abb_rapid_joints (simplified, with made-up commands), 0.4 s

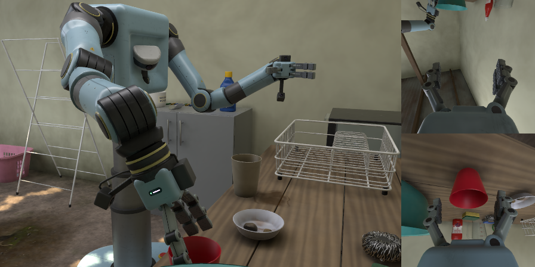R joints 54 42 28 46 -73 -58, 589 -636 68, 40 14 -90, -31 95 1, 104. L joints 37 -9 85 71 -72 -58, 618 -35 323, 34 -94 -1, 94 34 0, 104. Torso joints 433. Camera 774 -1041 348, -40 89 -21, 91 41 0
T_ROB_R: MoveAbsJ [53.8,41.9,27.6,46.2,-73.1,-58.1], v10, fine, tool0;
T_ROB_R: g_MoveTo 104.0;
T_ROB_L: MoveAbsJ [37.2,-8.7,85.0,70.7,-72.1,-58.3], v10, fine, tool0;
T_ROB_L: g_MoveTo 104.0;
Set_torso [433.0];

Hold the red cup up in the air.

T_ROB_R: MoveAbsJ [55.0,41.4,24.8,45.6,-71.7,-59.3], v30, fine, tool0;
